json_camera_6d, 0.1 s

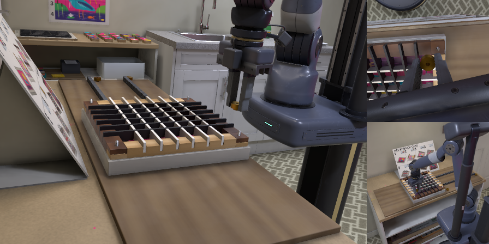R 113 -40 739, -9 93 35, 59 34 -73, 25. Base. Camera 329, 9 -94 -34
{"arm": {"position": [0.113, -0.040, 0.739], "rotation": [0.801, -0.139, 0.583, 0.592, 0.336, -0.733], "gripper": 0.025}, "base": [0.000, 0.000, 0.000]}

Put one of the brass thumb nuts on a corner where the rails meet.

{"arm": {"position": [0.122, -0.034, 0.723], "rotation": [0.725, -0.179, 0.665, 0.683, 0.311, -0.661], "gripper": 0.000}, "base": [0.000, 0.000, 0.000]}
